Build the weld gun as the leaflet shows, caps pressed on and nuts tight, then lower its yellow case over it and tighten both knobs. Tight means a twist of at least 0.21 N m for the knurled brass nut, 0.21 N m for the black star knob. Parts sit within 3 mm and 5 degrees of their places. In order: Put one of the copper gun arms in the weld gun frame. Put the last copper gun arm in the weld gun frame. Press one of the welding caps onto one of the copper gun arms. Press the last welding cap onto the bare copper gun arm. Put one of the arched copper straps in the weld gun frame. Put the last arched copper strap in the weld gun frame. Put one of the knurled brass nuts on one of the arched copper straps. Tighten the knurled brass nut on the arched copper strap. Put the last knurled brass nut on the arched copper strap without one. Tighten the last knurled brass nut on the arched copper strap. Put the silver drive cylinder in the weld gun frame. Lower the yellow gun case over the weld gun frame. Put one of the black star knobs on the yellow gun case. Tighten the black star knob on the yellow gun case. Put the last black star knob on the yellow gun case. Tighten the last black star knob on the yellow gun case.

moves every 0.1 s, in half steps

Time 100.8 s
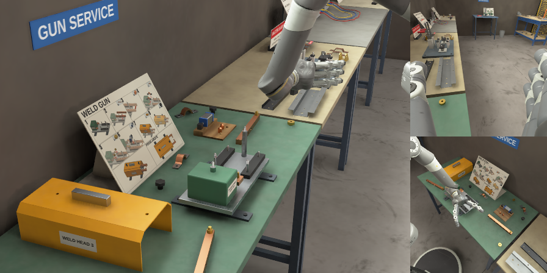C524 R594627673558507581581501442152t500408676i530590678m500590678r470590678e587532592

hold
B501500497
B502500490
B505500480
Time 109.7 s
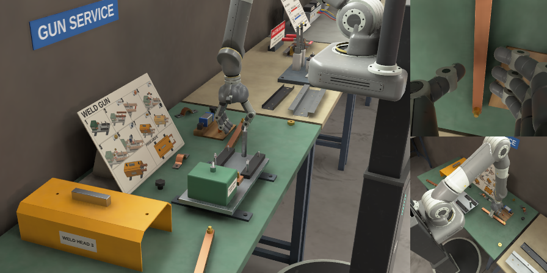C524 R531694702509600497405510528040t500467676i530531678m500531678r470531678e548530691

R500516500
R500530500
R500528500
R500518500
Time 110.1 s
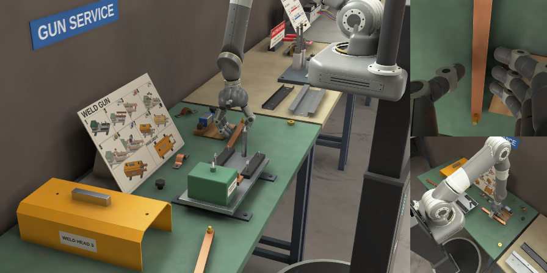C524 R531699702510600497405510528040t500467676i530531678m500531678r470531678e546535692

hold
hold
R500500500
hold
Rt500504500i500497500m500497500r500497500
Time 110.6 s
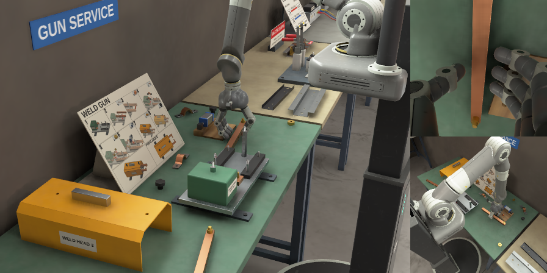C524 R531700702509600497405510528040t500467676i530531678m500531678r470531678e546536692

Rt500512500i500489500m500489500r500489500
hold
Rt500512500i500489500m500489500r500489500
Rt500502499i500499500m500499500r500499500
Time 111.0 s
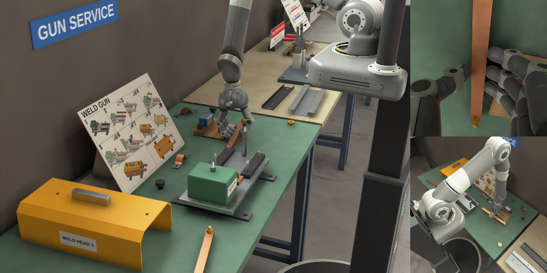C524 R531700702509600497405510528019t500478676i530520678m500520678r470520678e546536692

Rt500508497i500497499m500497499r500497499
Rt500515493i500493497m500493497r500493497
Rt500519491i500490496m500490496r500490496
Rt500517493
Rt500517494i500490497m500490497r500490497
Ri500489497m500489497r500489497
Rt500515495
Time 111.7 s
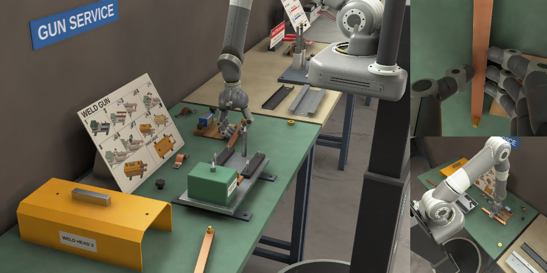C524 R531700702510599497405510528014t500482674i530520678m500520678r470520678e546535692

Ri500489496m500489496r500489496
R500502500500500504500
R507500499505500519500
R512500497511500535500
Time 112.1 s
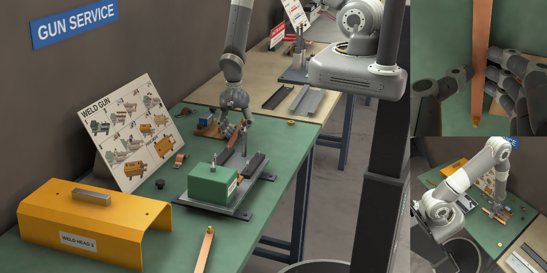C524 R531700702507600498404507528014t500482674i530519678m500519678r470520678e548534693

R515500496513500541500
R515502496512500542500
R515504496512500542500e529520554
R515504496512500542500e540538577
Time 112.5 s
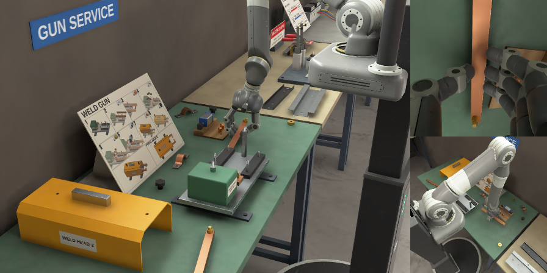C524 R535699701474596508408473528013t500482674i530519677m500519677r470519677e553534700

R514506498512500542500t500512495i500492497m500492497r500492497e557558599
R512506499512500542500t500508497i500495498m500495498r500494498e557576598
R509508500512500542500t500506498i500497500m500497500r500497500e553592587
R510506498512498542500t500507498e563602585
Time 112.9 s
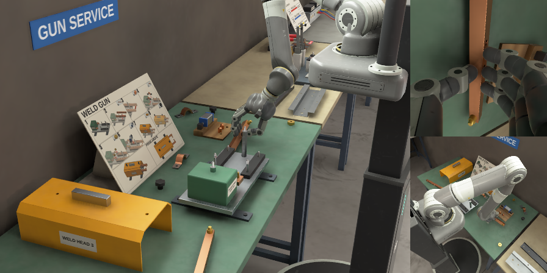C524 R537699701450585515418448524005t500487673i530514676m500515676r470515676e564548719

R508502497510500533500t500509497i500497500m500497500r500497500e551582562
Rt500510496i500495499m500495499r500495499
Rt500511496
hold
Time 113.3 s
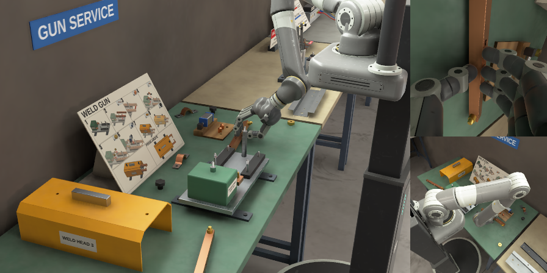C524 R538700700436574519429433521004t500486674i530513676m500513676r470513676e570559726

Rt500510496i500497499m500497499r500497499
R504498500495498487500t500507497i500499500m500499500r500499500
R508500497491498465500t500498499i500505501m500505501r500505501
R511498496490500463500t500488502i500510502m500510502r500510502
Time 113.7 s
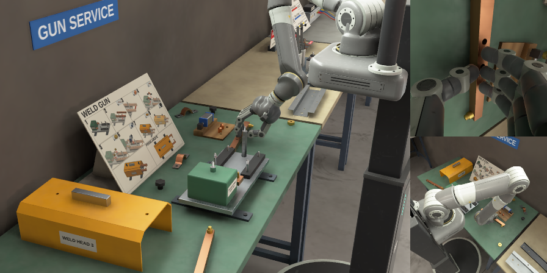C524 R539700700444582516422442523000t500489673i530512676m500512676r470512676e566551721

R513496495492502473500t500485503i500511502m500511502r500511502
R519494497494500480500
R517494497495500482500
R505488498494500480500
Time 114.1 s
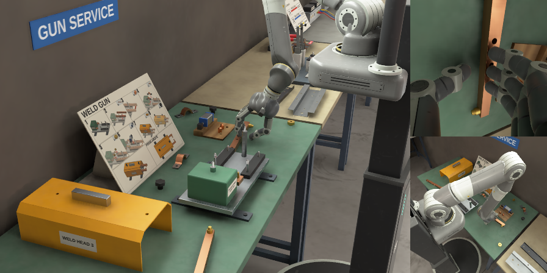C524 R543699699459590512413457525024t500476675i530523678m500523678r470523678e561541713

R488476503492500473500
R477462507492500468500
R478452506491500465500
R482450505490500467500
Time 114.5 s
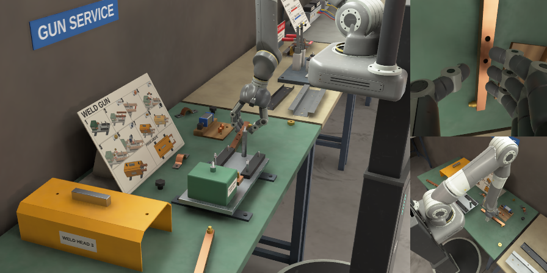C524 R540693700476597507407475527025t500475676i530523678m500523678r470523678e558526699

R488466503493500477500
hold
R499498502
hold
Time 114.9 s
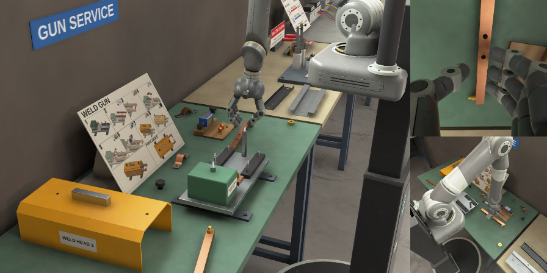C524 R539688700490599503405489528025t500474676i530523678m500523678r470523678e558521694

Ri500501500r500501500
Rt500492504i500513503m500508503r500513503
Rt500471507i500539506m500529506r500539506
Rt500450505i500569497m500551503r500569497
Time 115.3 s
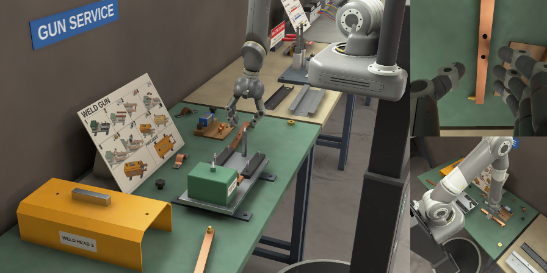C524 R539688700490599503405489528056t500460681i530547684m500540683r470547684e558521693

Rt500445499i500579482m500555498r500579482
Rt500455494m500541494
Rt500476494i500530484r500530484
Rt500486495i500515489m500509497r500516489
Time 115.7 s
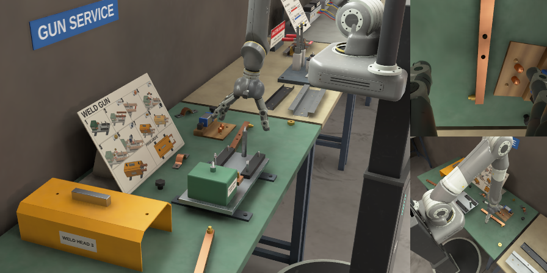C524 R539688700489599503405489528152t500412678i530614665m500588679r470615665e558521693

Ri500510492r500511492
R500500500500498500500t500499498i500509493m500498499r500508493
R498490499505482498500t500511499m500488500
R496482498511464494500
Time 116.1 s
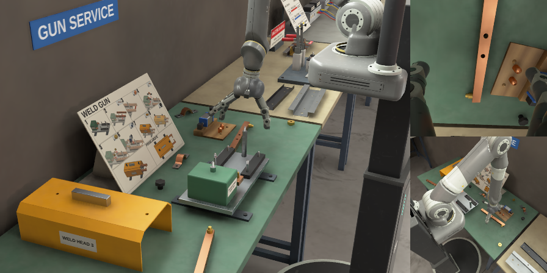C524 R539686700490599504402490518144t500415677i530625657m500582679r470621660e557520692

R483480503516446489500t500510499m500489499
R469484510517430486500t500508499m500489499
R466488513519424482500t500508500m500489500
R472490509518424479500t500507500m500488500
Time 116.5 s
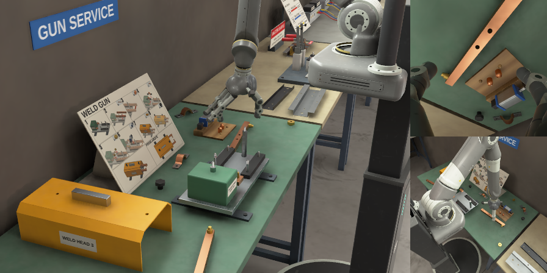C524 R534683702496599512404499472123t500424676i530625657m500570678r470619662e550518677

R478490501517424477500t500507500m500487500
R483492499518424475500t500507500m500488500
R483496499516424474500t500508500m500488500
R486498496513424471500t500508499m500487500
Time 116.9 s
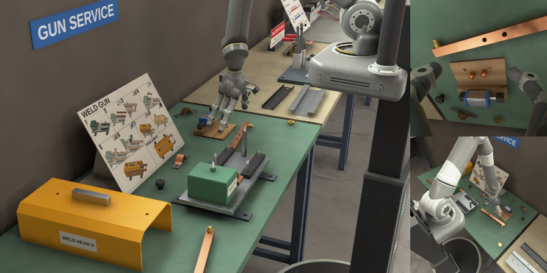C524 R529681702504597525445523420099t500432676i530625657m500554678r470619662e544520662

R492500494511426470500t500509500m500488500
R500502491510426467500t500509500m500488500
R512504488509428465500t500510500m500488500
R522506486507428464500t500510500m500488500
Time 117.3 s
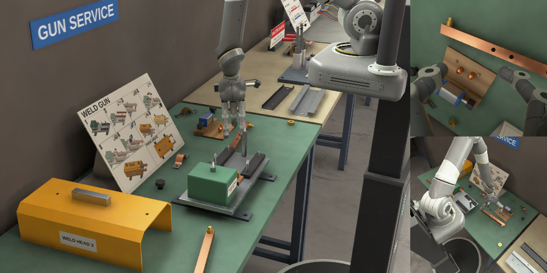C524 R530682701511593535505535406074t500442676i530625657m500540678r470619662e540523653

R529510484505430463500t500510500m500489500
R528510486504430460500t500511500m500495500
R515514491503432458500t500512500m500496500e482528470
R501516494502434457500t500512500
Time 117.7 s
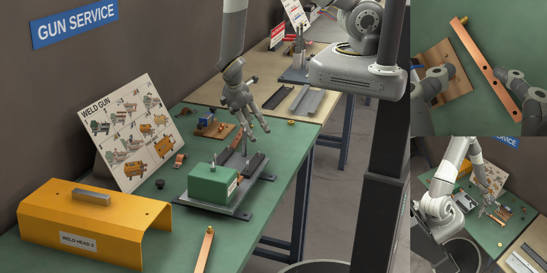C524 R535685698518587546563526426054t500454676i530625657m500532678r470619662e537528644

R495518496501436454500t500512500
R495518498500438456500t500508500
R497528501498448460500t500504499i500498502m500492498r500504496
R499540502499458467500t500503500i500500501m500499500r500505495
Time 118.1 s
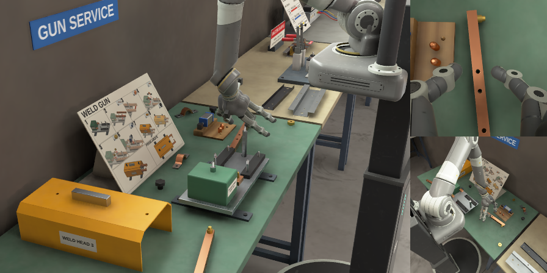C524 R534690698523581554592499461041t500463676i530624657m500528677r470619662e532536645

R501546507500476480500t500504499m500496499
R503542508501492494500t500511498i500495504m500489497r500503498
R504526506t500501500i500499500m500501501r500506495
R501508503499500502500t500501501i500503498m500505502r500505496
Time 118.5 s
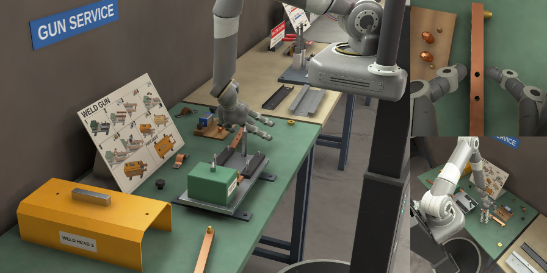C524 R535697700524579556595493468031t500469675i530619662m500523677r470622659e528545644

Rt500498501i500503497m500509502r500504496
Ri500505496
R502502501
R501514503
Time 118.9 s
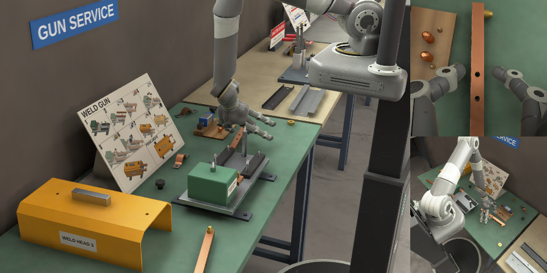C524 R535698700524580555595494468040t500467676i530624657m500530678r470625657e528545644

R502526505i500501499
R500526504
R501518503
R500508500
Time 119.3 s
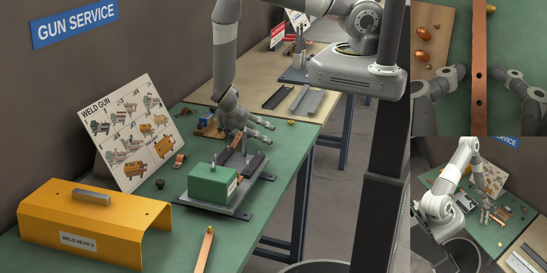C524 R535702701524580556595494468040t500468676i530625657m500531678r470625657e527550644

R503504499
R503504499499500497500
hold
hold
Rt500503500m500497500
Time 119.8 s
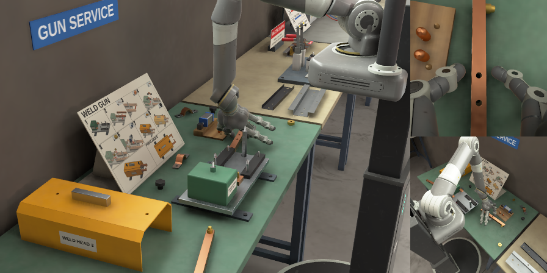C524 R535702701524580556595494468040t500467676i530625657m500531678r470625657e527550644

Rt500504500m500495500
hold
Rt500505500m500495500
R503504499m500495500
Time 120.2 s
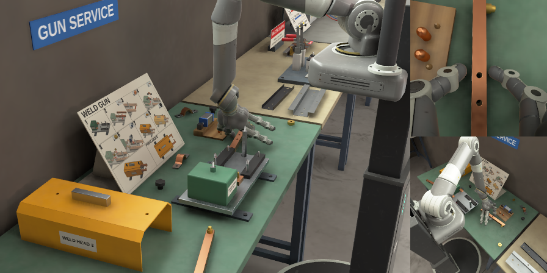C524 R534702700524580556595494468032t500470676i530625657m500525678r470625657e527550644

Rt500505500
Rm500495500
Rt500505500m500495500
Rt500505500
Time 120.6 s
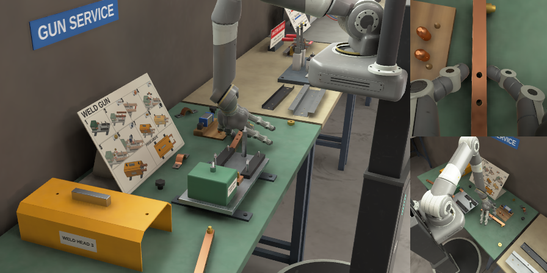C524 R534702700524580556595494468024t500474676i530625657m500521678r470625657e527550644

Rm500501500
Rt500505500
Rt500505500
hold
Rt500505500
Rt500503499i500499501m500494498r500499501
Rt500510496i500494505m500482494r500495505
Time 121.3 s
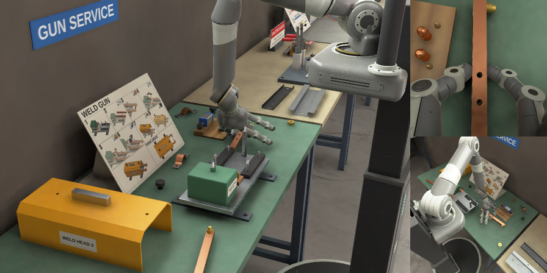C524 R534702700524580556595494468019t500479676i530624657m500521678r470624657e527550644

Rt500517493i500493506m500472488r500493506
Rt500520491i500493506m500470486r500493506
Rt500520491i500492506m500470486r500492506
Ri500492506r500492506
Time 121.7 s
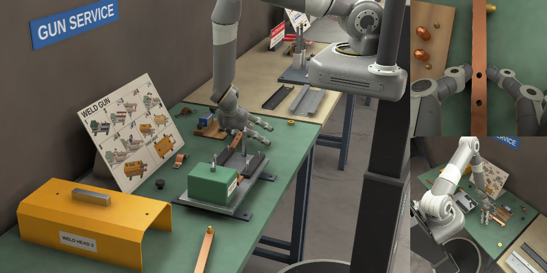C524 R534702701524580556595494468015t500480675i530615665m500519677r470616664e527551644

Ri500492506r500492506
Ri500492505r500492505
Ri500492505r500492505
Ri500493504r500493504
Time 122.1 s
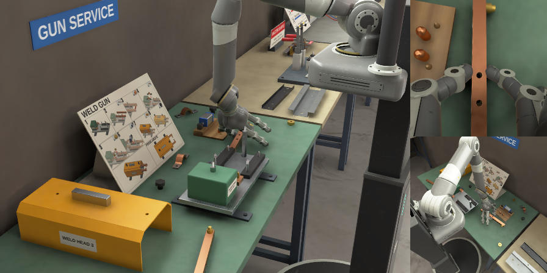C524 R534702701524580556595494468015t500480675i530606671m500519677r470606671e527551644

R503498499i500493504r500492504
R503494499
R502488501i500495502r500493504
R500482500r500493503
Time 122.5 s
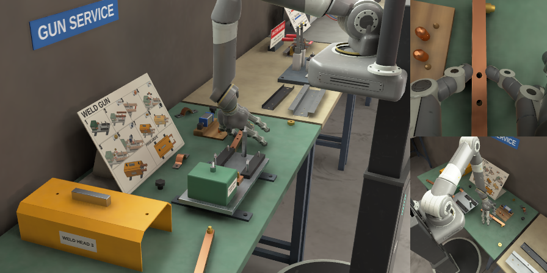C524 R535702701525580555595493468015t500480675i530599675m500519678r470600674e527550645

R500472500i500497501r500494503
R501468498i500496502
R499470497
hold
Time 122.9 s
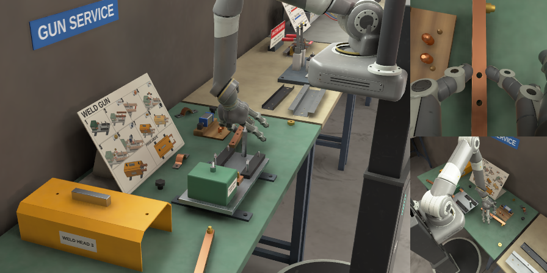C524 R535697700524580555595493468015t500480675i530595676m500519677r470595676e528545645

hold
hold
R499474493
R498454486
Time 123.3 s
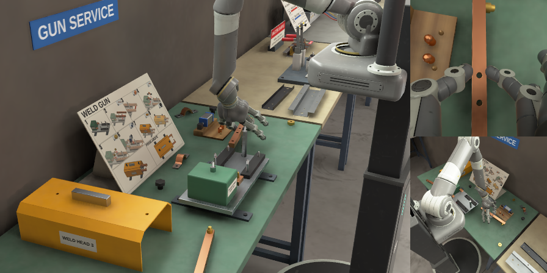C524 R534695700525580555595493468016t500480675i530594677m500519678r470595676e529543645

R495448476
R494452469
R491452461500502500500
R487454455
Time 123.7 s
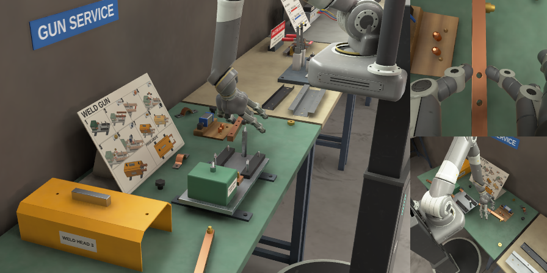C524 R533685694524580555594493468015t500480675i530594677m500519678r470595676e534533643

R489458451
R488460449
R487462446500504500500
R487464446
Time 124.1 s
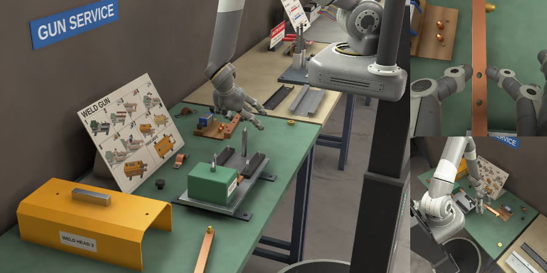C524 R530676681525580554594494466015t500480675i530594677m500519678r470595676e538526640

R487466446500504500500
R486470443
R484472443501504498500
R486474442501506498500
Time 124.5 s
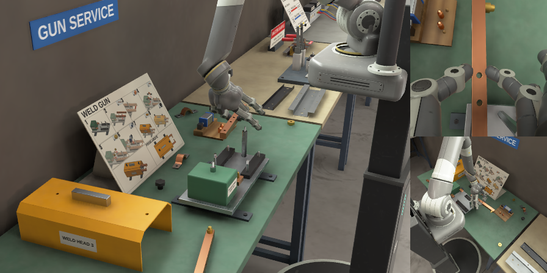C524 R526671669527580554593493464015t500480675i530594677m500519678r470595676e541522636

R484476443500506500500
R485480441
R485484441500506500500
R486492443500506500500
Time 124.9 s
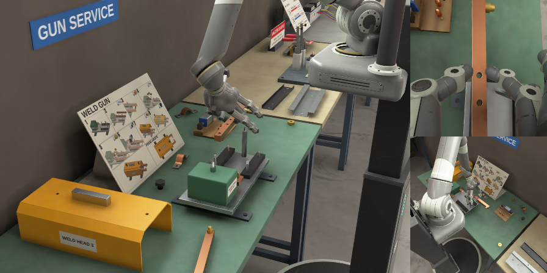C524 R523668656529580553591494460015t500480675i530594677m500519678r470595676e542522632

R487502450500506500500
R490508458
R493512471500502500500
R495514481499502502500
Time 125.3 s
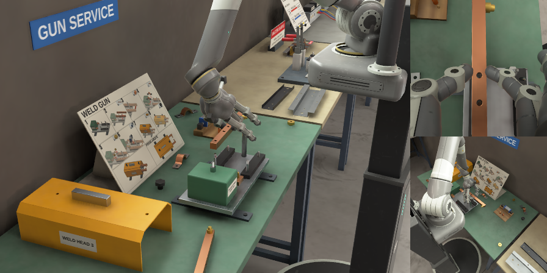C524 R521671648530580552590494457015t500480675i530594677m500519678r470595676e540526629

R500512491
R499506497
hold
hold
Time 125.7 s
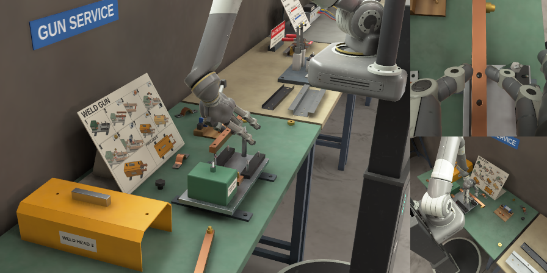C524 R521673647530580552590494457015t500480675i530594677m500519678r470595676e538528628

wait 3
R502494501
hold
hold
R501492498
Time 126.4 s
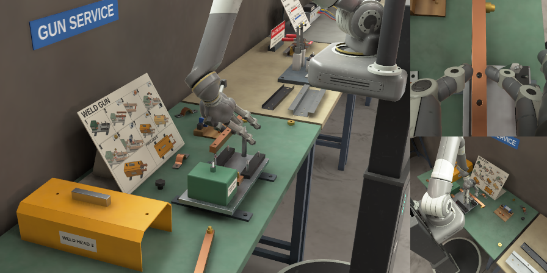C524 R521673647530580552590494457015t500480675i530594677m500519678r470595676e538528628

hold
R501496498
R503502499498500499500
R503508499
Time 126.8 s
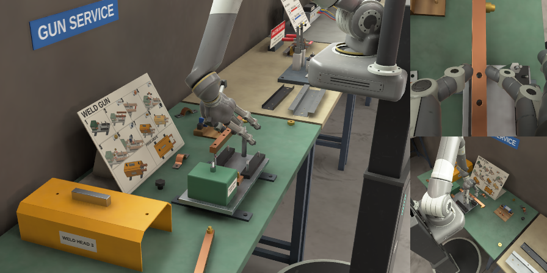C524 R521673647530580552590494457015t500480675i530594677m500519678r470595676e538528628

R502510501498502499500
R500508500
R501504498
R501504498
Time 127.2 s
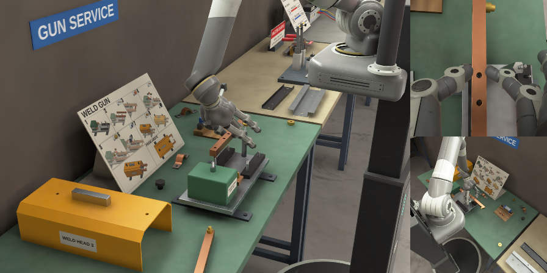C524 R521677647531581550590493456015t500480675i530594677m500519678r470595676e537531629

R501506498
R498508499
R498510499
R501508498
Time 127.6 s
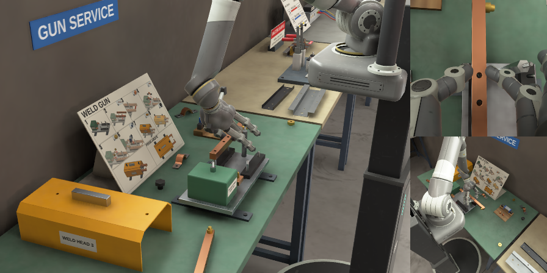C524 R521680647531581550590493456015t500480675i530594677m500519678r470595676e535533628

hold
R501496498
hold
hold
hold
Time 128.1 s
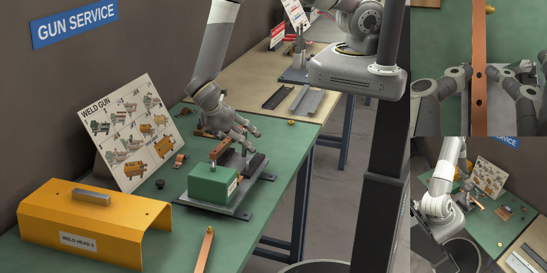C524 R521681647531581550590493456015t500480675i530594677m500519678r470595676e535534628

R499498497504498500500
R499502497507498499500
R502506496
R499506497
